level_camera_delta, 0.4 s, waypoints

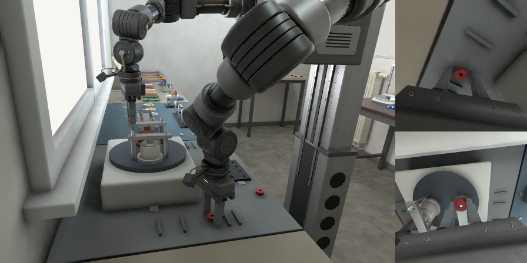R -204 262 855, 0 100 0, -36 0 93, 26. L 55 438 600, 0 100 0, -51 0 86, 42. Base. Camera 454, 1 33 94, 100 -4 0

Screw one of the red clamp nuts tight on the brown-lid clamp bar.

R500500500500603500490 L500500500500500500500 B500500500
